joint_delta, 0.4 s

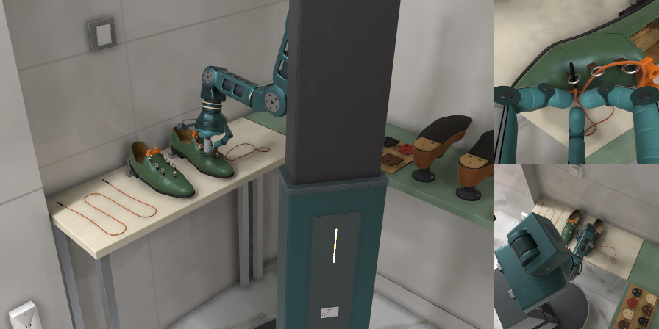R joints -35 10 84 20 -101 59, 391 226 78, 35 -4 -94, 86 -38 33, 11, tips 0 -14 137, 12 7 137, -12 7 136. Torso joints 828. Base. Camera -1230 386 934, 86 -14 -49, -17 -99 -1

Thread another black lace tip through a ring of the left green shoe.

R496493544503466518502t500500500i501500500m499500500 B500500500
